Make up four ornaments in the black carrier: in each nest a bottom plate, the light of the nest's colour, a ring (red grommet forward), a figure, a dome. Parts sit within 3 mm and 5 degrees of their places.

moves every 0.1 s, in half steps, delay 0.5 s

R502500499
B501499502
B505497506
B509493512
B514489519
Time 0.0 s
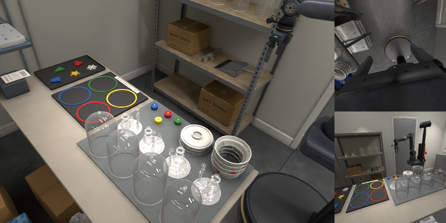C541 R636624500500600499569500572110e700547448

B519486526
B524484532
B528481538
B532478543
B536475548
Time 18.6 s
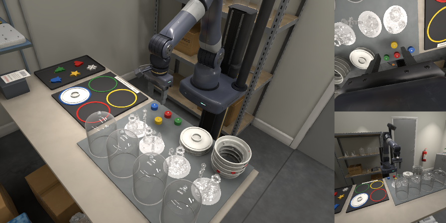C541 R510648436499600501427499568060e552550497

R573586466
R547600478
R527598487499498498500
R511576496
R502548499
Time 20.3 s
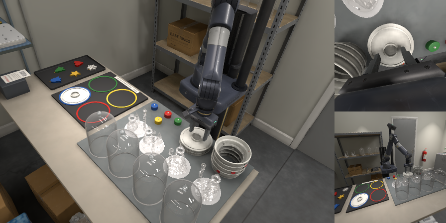C541 R549678418500600500426500568060e559558476

R499504503
R499508503
R499510503
R499510503
R499512503
R499510503
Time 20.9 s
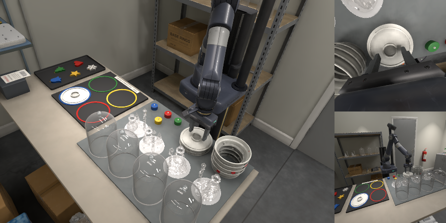C541 R548678418500600500426500568060e559558476

R499506503
R499502503
hold
hold
R499498503500500500460
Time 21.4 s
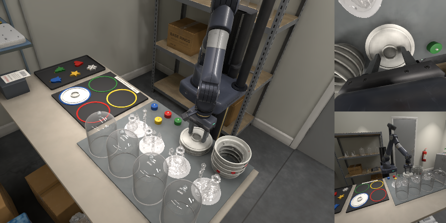C541 R548681419500600500426500568060e559560474

R499498503500500500460
R500498500500500500460
hold
R499500503
R499500503500500500460
R499498503500500500460
R501498502500500500490
R499498503500500500490
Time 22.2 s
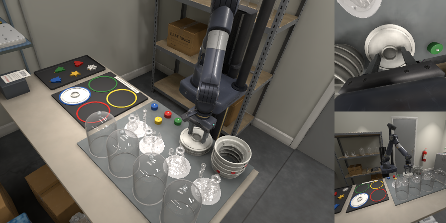C541 R548682418500600500426500568060e559560473

R499492503498500501490
R499482503
R487472511
R469464525
R445466547
R423476566
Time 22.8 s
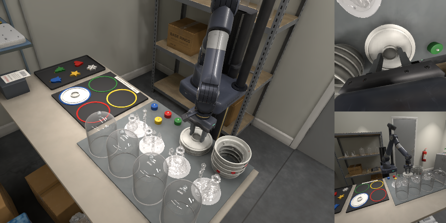C541 R548682419500600501426499568044e559560473

R409486576502500499500
R404494580
R403498582
R403500582
R402502580
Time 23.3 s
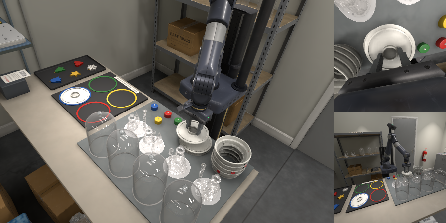C541 R542675424500600500426500568044e557556481

R402504580
R404504580
R402504580
R404504580
R405504582
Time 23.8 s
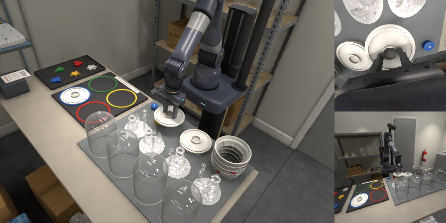C541 R516673444501600500426501568044e548553492

R402504580
R402504580
R404504580
R404504580
R403506578
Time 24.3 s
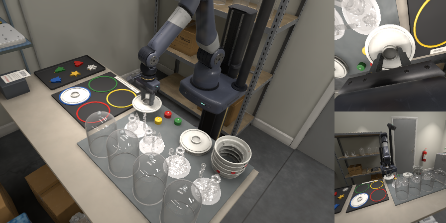C541 R490674465500600500426501568044e536554499

R404506580
R406508579
R406512579
R411518575
R416524571
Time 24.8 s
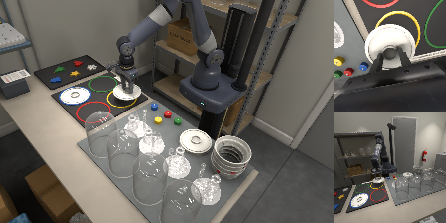C541 R461675489500600500426501568044e519561508

R437528552
R461530532
R482522515
R495508504
hold
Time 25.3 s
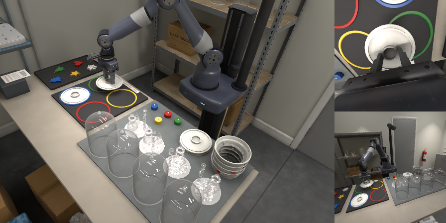C541 R435679509500600500426501568044e502573517

hold
hold
hold
hold
R503498497
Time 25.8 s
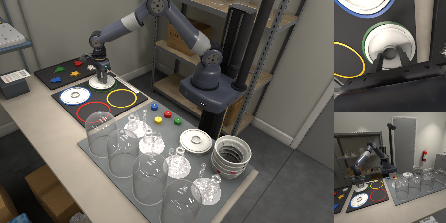C541 R427685515500600500426500568044e497579519

hold
hold
hold
hold
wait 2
R504500500
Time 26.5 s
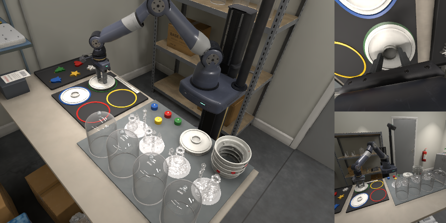C541 R428684515500600500426500568044e497579519

R506504500
R506506500
R504508500
R502508499
R502510499
R502508499
hold
R503500501
hold
